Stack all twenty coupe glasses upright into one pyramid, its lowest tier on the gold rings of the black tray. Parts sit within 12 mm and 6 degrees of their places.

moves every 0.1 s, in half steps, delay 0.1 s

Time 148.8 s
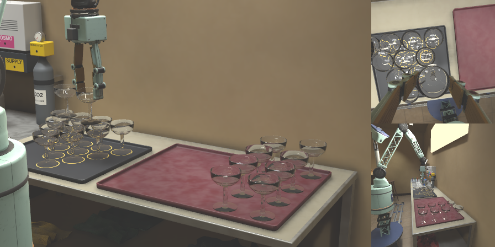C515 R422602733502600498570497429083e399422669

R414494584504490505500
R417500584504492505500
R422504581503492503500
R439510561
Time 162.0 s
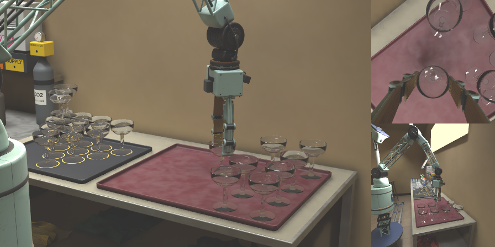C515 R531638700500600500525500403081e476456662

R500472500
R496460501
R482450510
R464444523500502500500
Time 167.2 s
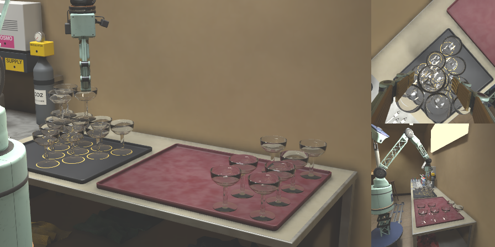C515 R416603769501600501516501401106e397434689

R574484436498480501500
R585494427500476500500
R585502427499474498500
R585504427499472498500
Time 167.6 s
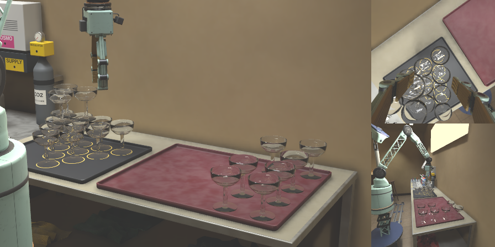C515 R432600756499600501531501405106e404429680

R587506426497470497500
R588510424496468498500
R585510427497468497500
R585512427497466497500
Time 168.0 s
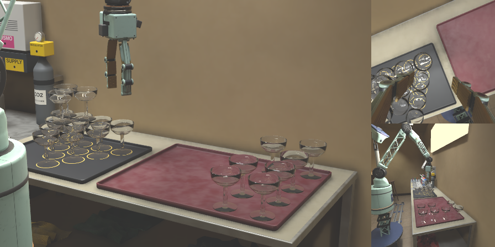C515 R449601741499600501552502414106e414427673

R585512427497466497500
R586514429497466497500
R587516426497464497500
R585516427497462497500
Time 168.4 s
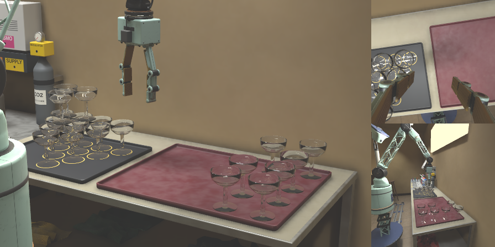C515 R467604726499600501571502430106e424427666

R586516429497462497500
R586516429497464497500
R585518427497464497500
R585520427496464495500
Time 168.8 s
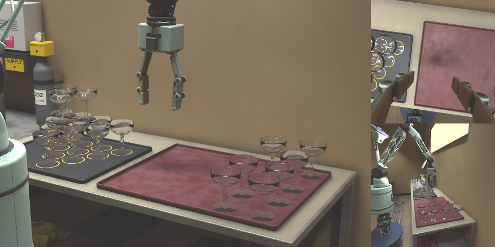C515 R485607712498600501587502451106e436428660

R585520427498464494500
R586520429499464496500
R588522427497464497500
R588524427497466497500
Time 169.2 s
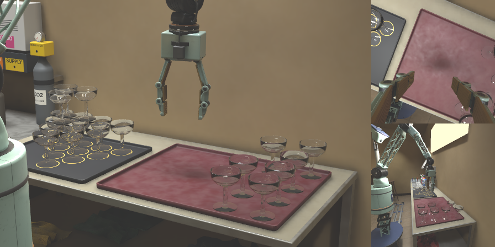C515 R503611697499600501597502476106e447431653

R585524427497468497500
R586524429499468496500
R585526430499470496500
R585528430498472494500
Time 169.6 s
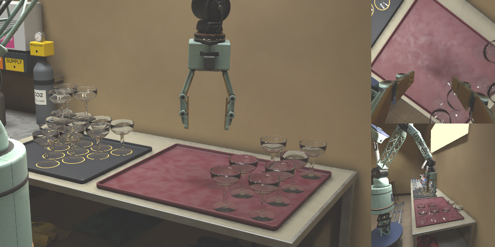C515 R520616682498600501600502500106e460436646

R585528430496474495500
R582534432497476497500
R576536438497478497500
R556534452499484496500
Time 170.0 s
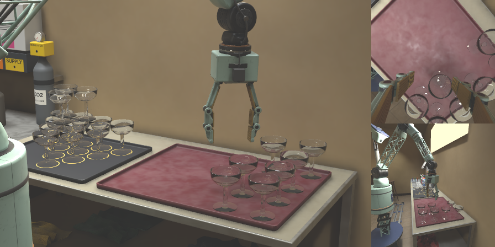C515 R537622668498600501598502518106e473442639

R536530472499490496500
R517518486
hold
R500500500497500497500
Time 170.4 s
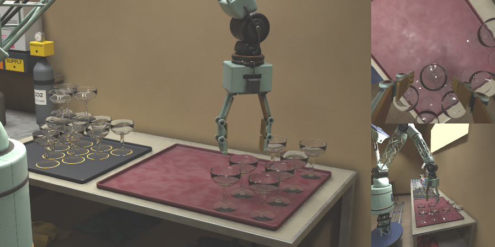C515 R544627662499600501597501525106e480447635

hold
hold
R500514500
R502530499
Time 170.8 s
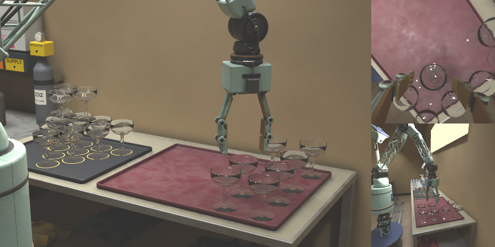C515 R544627662500600500597500525106e480447636

R502542499
R502544499
R500534500
R500526500
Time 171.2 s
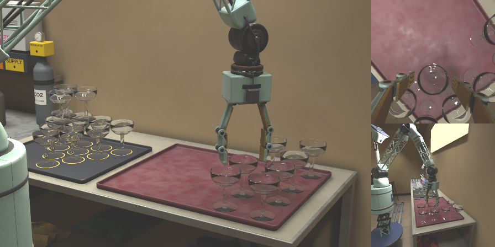C515 R544636662500600500597500525106e484451638

R500510500
hold
R500500500
R500500500500500500468
hold
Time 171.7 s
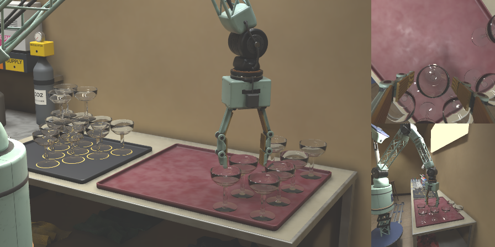C515 R544638662500600500597500525106e486453638

hold
hold
hold
hold
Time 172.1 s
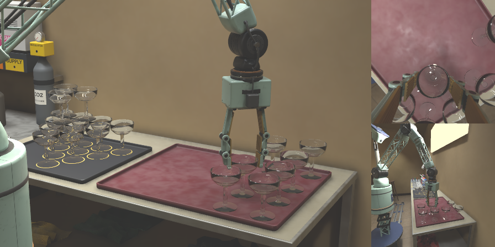C515 R544638662500600500597500525081e486454638

hold
R500494500
R500486500500500500490
R500472500
R497460503
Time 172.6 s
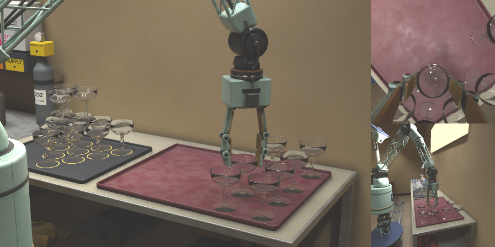C515 R544637662500600500597500525081e485453638

R485450510
R467448523
R443450538500498500500
R425454551
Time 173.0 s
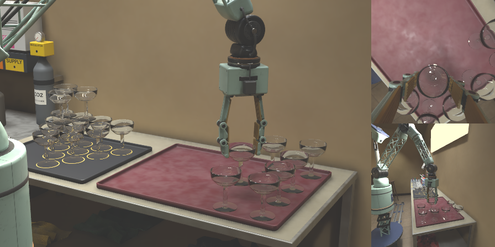C515 R541628664500600500597500525081e478446637

R413460559
R412466560500498503500
R410470561
R410472561501498504500
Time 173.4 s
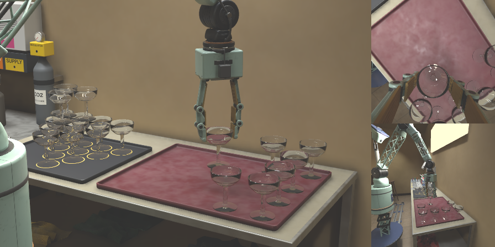C515 R524619675502600500597498526081e464437643

R410474561501496504500
R410476561
R409476563501498504500
R409478563501498504500
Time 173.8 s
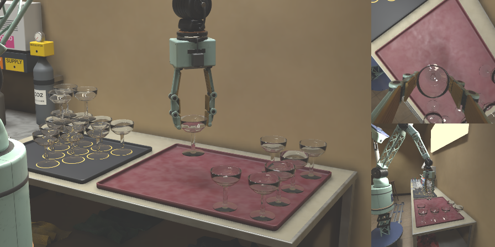C515 R506614687502600499596498528081e451431649

R409480563
R407480564501498504500
R406480562501496504500
R407482561
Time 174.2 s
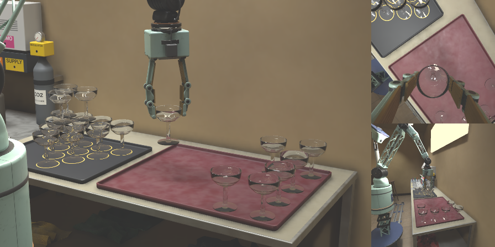C515 R487609700502600499596499529081e438427655

R409482563
R409484563503498503500
R409484563503496503500
R407484564
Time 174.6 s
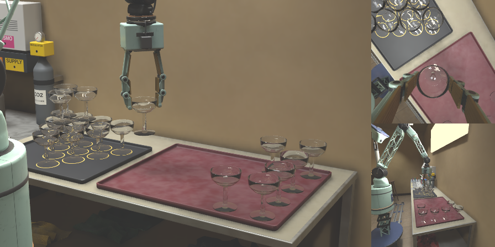C515 R467606713502600499595499530081e425424660

R409486565502498506500
R409490565502498506500
R407490564501498504500
R407490564503498503500
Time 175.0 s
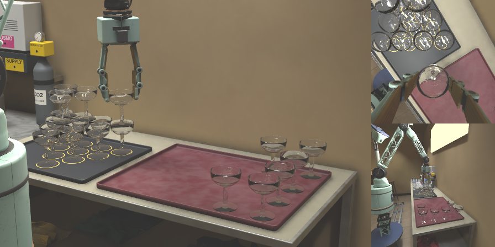C515 R448603725502600499595499532081e414423665

R406492565503498503500
R407494564
R410498561501498504500
R418504558
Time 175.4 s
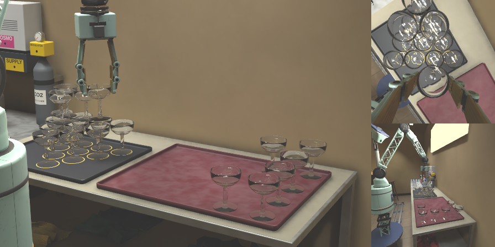C515 R429601738502600499594498533081e403423670

R437512546
R458516531
R480512514504498505500
hold
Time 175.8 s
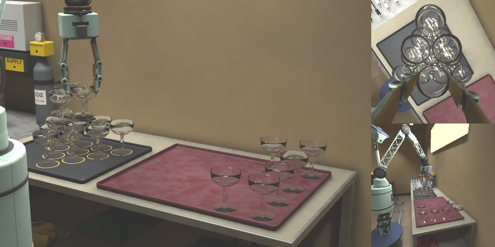C515 R415603747502600499594499534081e396426677

hold
hold
R500514503
R500528503
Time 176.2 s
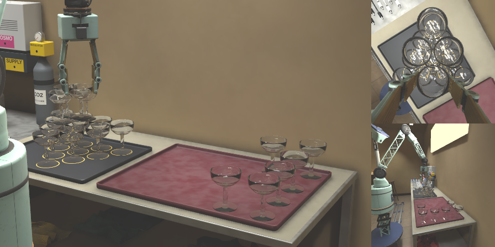C515 R415603748500600501594500535081e396426677

R500536503
R500528500
R500518500
R500512500500500500525
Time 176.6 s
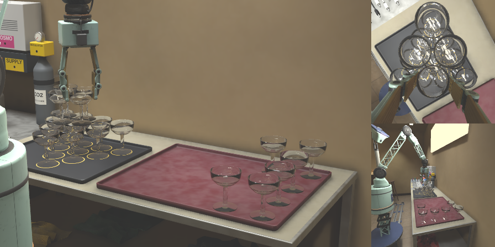C515 R414609748500600500594500535081e397429682

hold
hold
hold
hold
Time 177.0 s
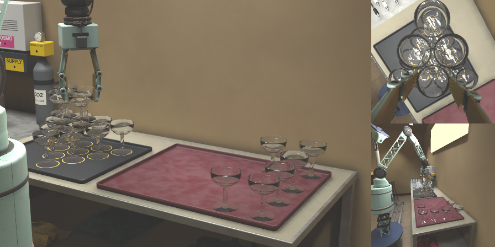C515 R414611748500600500594500535093e398429683

hold
hold
hold
R500476500
R502454499
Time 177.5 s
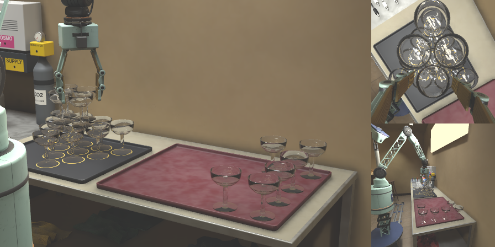C515 R414611748500600500594500535106e398429683

R514446485
R531460471
R554476449498502501500
R569484430
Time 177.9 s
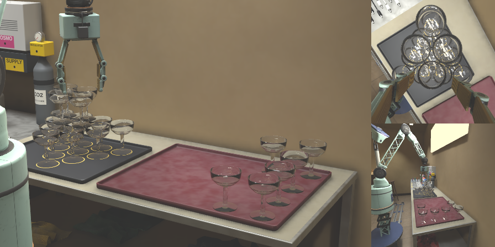C515 R417602746500600501594500535106e397424675

R580496421499502498500
R581502420499502498500
R581506420
R584508420497502497500
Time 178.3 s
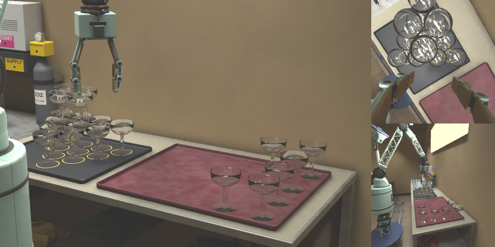C515 R433600731499600501594500534106e406421665

R583512418
R583514418497504497500
R583514418
R581514420
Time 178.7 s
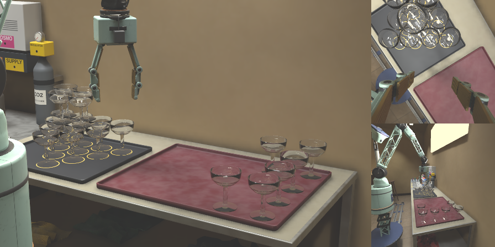C515 R450602714499600502595501532106e415420657

R581516420495502497500
R583518418495504497500
R583518418
R583520418496502495500
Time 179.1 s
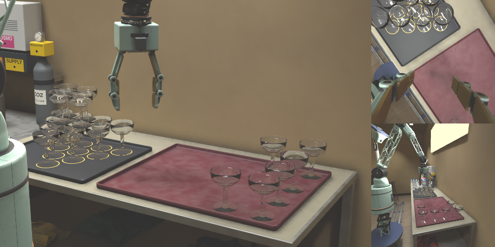C515 R467605698498600501595501530106e426420651

R581520420496502495500
R581522420496504495500
R583522421
R583524421
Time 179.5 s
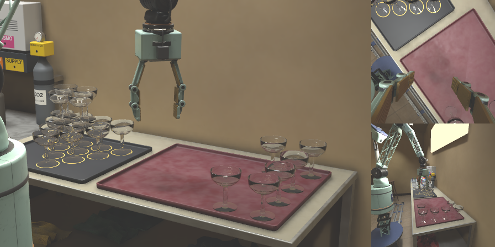C515 R484609682498600502596501529106e438422644

R581524420497502497500
R581524420
R581526420496504495500
R581528422
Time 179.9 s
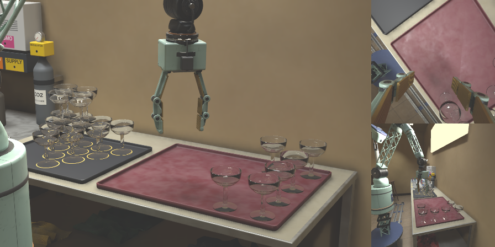C515 R501614665498600502596501527106e451426636

R581528422
R580532421
R580534424497502497500
R573536429
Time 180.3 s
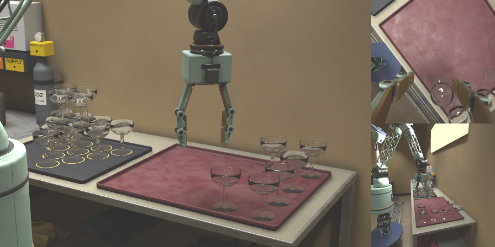C515 R517619650499600502597501526106e464432628

R555536447
R534532466
R515520484
hold
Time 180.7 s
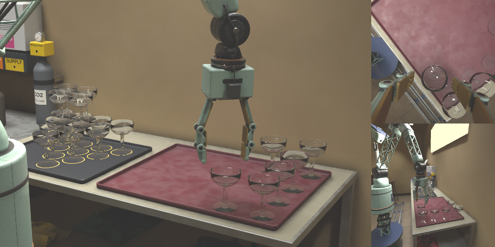C515 R529626638498600502597501525106e475439621

hold
hold
R501516502
R501530502
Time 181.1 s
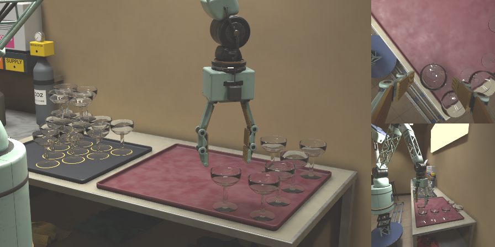C515 R530627638500600501597500525106e475439622

R501544502
R500544500
R500536500
R500526500
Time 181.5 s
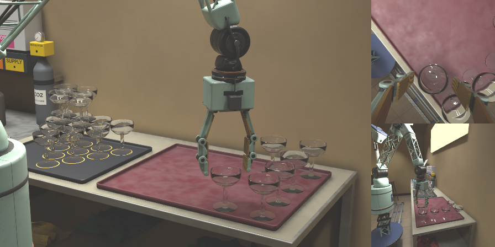C515 R530635638500600500597500525106e480444624

hold
hold
hold
R500500500500502500468
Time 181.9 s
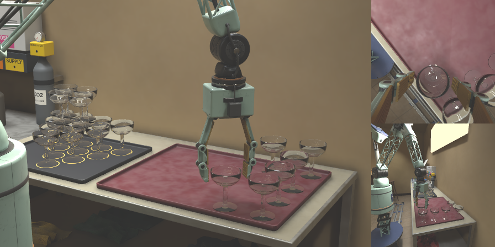C515 R530638638500600500597500525106e483446624

hold
hold
hold
hold
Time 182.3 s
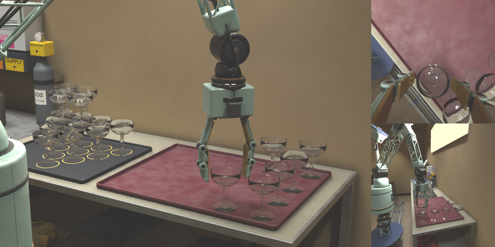C515 R530638638500600500597500524096e483446624

hold
hold
R500494500
R500486500500500500490
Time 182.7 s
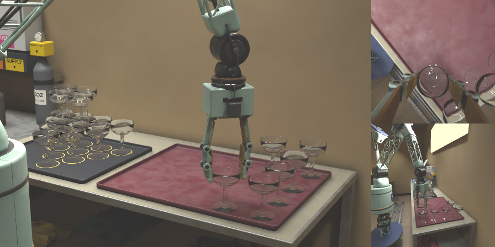C515 R530638638500600500597500524081e483446624

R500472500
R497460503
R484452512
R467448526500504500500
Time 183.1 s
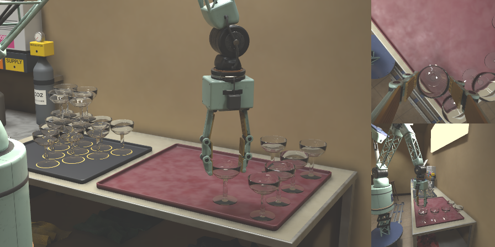C515 R529632638500600501597500524081e479443623

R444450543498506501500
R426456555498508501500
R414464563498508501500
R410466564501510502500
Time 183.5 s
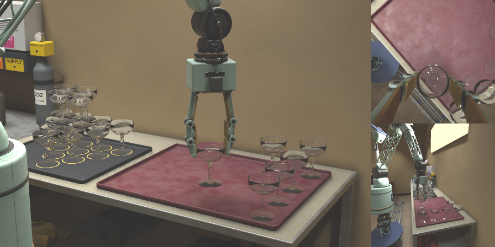C515 R517622647501600499598499520081e467434627

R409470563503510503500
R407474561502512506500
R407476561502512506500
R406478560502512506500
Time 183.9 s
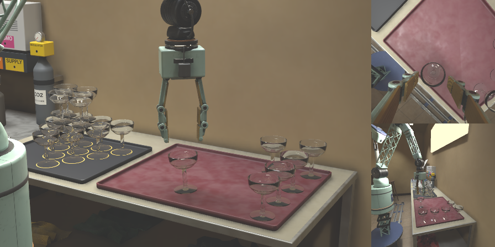C515 R498616660502600499599498512082e452426635

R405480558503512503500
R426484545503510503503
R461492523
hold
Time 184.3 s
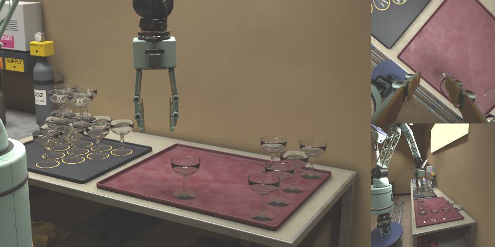C515 R481612670503600499600497504072e438421640

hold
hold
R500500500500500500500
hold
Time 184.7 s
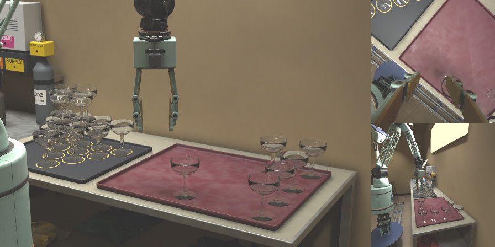C515 R481612670501600500600499504075e439421640

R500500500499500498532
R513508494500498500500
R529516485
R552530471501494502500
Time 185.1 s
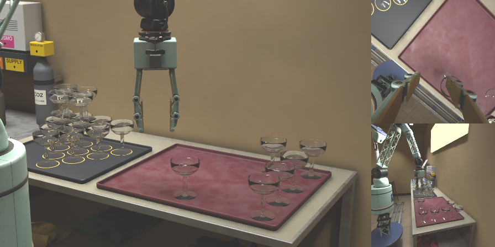C515 R482613670501600499600499505079e439422640

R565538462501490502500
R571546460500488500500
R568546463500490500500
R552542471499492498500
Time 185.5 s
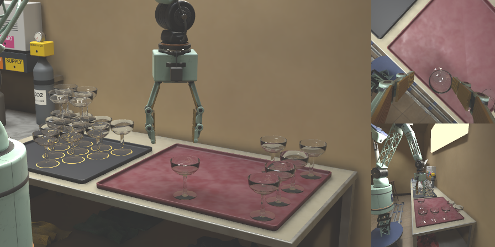C515 R496621662499600501599501512107e452428638

R536534480
R513520491
hold
R500500500
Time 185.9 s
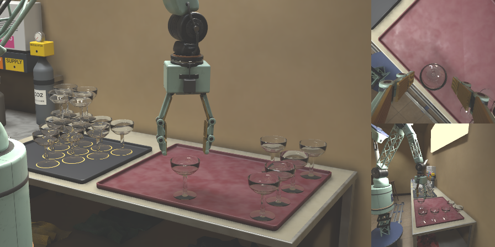C515 R502627659499600500599501514107e462434638

R500500500
R500502500
R498512501
R500526500
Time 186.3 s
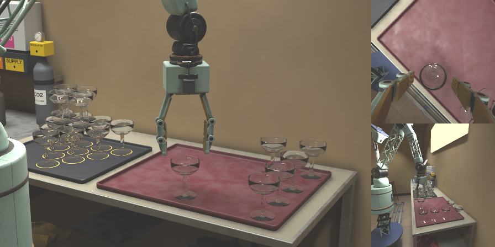C515 R502627659500600500599500514107e462434638

R500540500
R500544500500500500483
R500538500
R500528500
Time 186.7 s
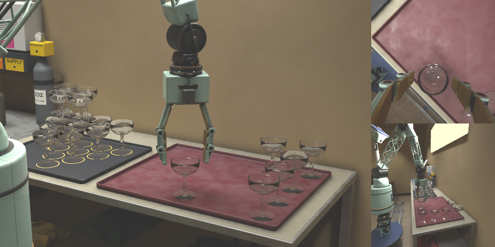C515 R502635659500600500599500514105e467438641

hold
R500504500
hold
R500500500500500500485
